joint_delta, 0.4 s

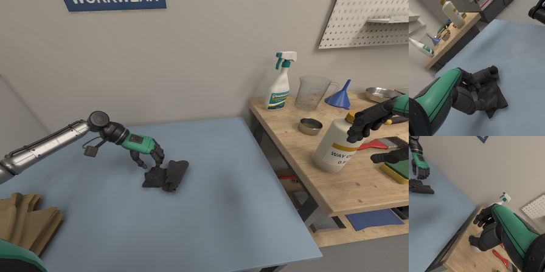R joints 67 96 -40 137 98 -51 12, 410 -213 1112, 21 15 -97, 79 55 26, 30, tips 15 24 124, 21 69 125, 4 69 125, -13 70 122, -28 72 109. L joints 28 70 -25 98 107 -70 -64, 449 315 875, 1 -5 -100, -29 96 -5, 29, tips 15 -25 124, 21 -69 125, 4 -69 125, -13 -69 122, -28 -71 110. Torso joints 252. Base. Head 14 33. Camera 137 22 1316, 75 20 -63, 24 -97 -3

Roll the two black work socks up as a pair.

R500500500500500500500501t500500500i500500500m500500500r500500500l500501500 L603421446491414426548502t500501500i500499500m500499500r500499500l500499500 B500500500
